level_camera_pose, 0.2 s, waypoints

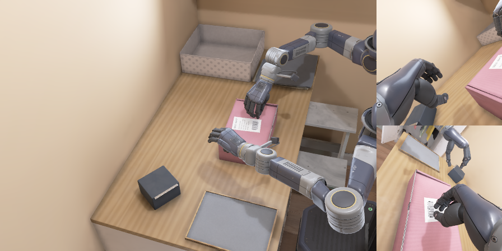R 189 1070 1170, -8 100 -5, -65 -9 -76, 5, tips 15 39 123, 21 58 126, 4 60 126, -13 61 123, -28 63 111. L 29 1039 992, -43 77 48, 50 64 -58, 41, tips 15 -19 124, 21 -75 125, 4 -75 125, -13 -76 122, -28 -77 110. Base. Camera 2009, -6 69 72, 100 9 0
R547768542492600495435491424005t500500500i500500500m500500500r500500500l500500500 L507760498457577548550564442041t500500500i500500500m500500500r500500500l500500500 B500500500

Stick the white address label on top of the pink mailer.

R550760551488599497432489427050t500474501i500520499m500520499r501520499l500519499 Lm500499500
